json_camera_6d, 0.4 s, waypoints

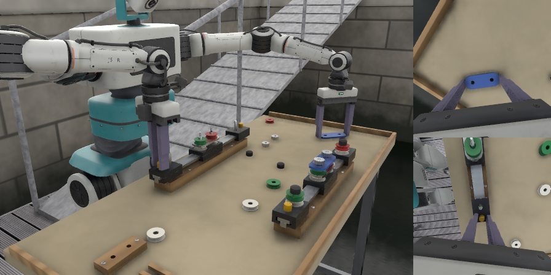R -119 64 935, 1 94 34, 64 26 -73, 24. L 457 -16 1326, 1 94 34, -98 8 -18, 99. Base. Camera 463, -1 -94 -34
{"right": {"position": [-0.119, 0.064, 0.935], "rotation": [0.769, -0.229, 0.597, 0.639, 0.257, -0.725], "gripper": 0.024}, "left": {"position": [0.457, -0.016, 1.326], "rotation": [0.194, 0.336, -0.922, -0.981, 0.078, -0.178], "gripper": 0.099}, "base": [0.000, 0.000, 0.000]}

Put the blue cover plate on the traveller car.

{"right": {"position": [-0.122, 0.046, 0.930], "rotation": [0.769, -0.229, 0.596, 0.639, 0.258, -0.725], "gripper": 0.024}, "left": {"position": [0.420, -0.042, 1.295], "rotation": [0.251, 0.330, -0.910, -0.968, 0.099, -0.231], "gripper": 0.089}, "base": [0.000, 0.000, 0.000]}
